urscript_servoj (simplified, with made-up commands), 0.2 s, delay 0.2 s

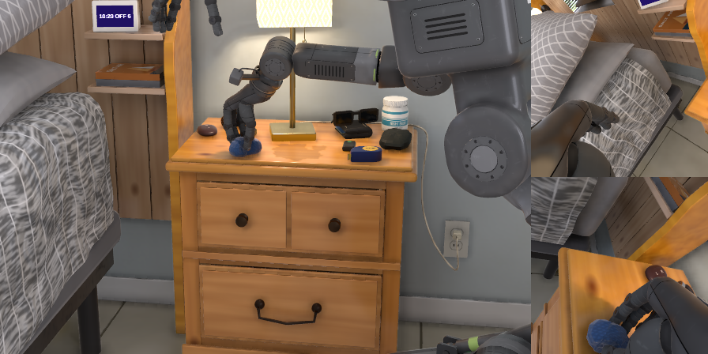R joints 45 25 -30 74 14 -62 38, 643 -278 28, 0 0 -100, 97 -24 0, 18, tips 15 26 125, 22 59 126, 4 58 126, -13 53 122, -27 54 109. L joints 108 8 -91 84 -121 82 -102, 598 -58 308, 0 0 -100, -100 0 0, 96, tips 15 12 123, 21 -106 124, 4 -106 125, -13 -107 122, -28 -104 102. Torso joints 146. Camera -396 1256 549, 51 -80 -31, -84 -53 0
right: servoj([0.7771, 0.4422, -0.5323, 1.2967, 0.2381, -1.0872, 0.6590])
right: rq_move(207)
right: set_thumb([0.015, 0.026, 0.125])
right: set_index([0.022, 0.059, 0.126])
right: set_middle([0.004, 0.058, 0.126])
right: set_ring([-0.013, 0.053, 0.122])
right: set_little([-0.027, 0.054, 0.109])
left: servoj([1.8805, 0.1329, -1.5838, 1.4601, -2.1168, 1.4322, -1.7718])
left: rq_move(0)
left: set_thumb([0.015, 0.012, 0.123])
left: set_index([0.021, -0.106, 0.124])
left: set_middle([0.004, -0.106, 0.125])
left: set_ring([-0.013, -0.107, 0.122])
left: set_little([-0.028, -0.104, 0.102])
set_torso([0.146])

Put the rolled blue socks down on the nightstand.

right: servoj([0.7765, 0.4429, -0.5324, 1.2978, 0.2385, -1.0872, 0.6585])
right: rq_move(135)
right: set_thumb([0.015, 0.012, 0.125])
right: set_index([0.021, 0.082, 0.126])
right: set_middle([0.004, 0.079, 0.126])
right: set_ring([-0.013, 0.079, 0.123])
right: set_little([-0.029, 0.079, 0.112])
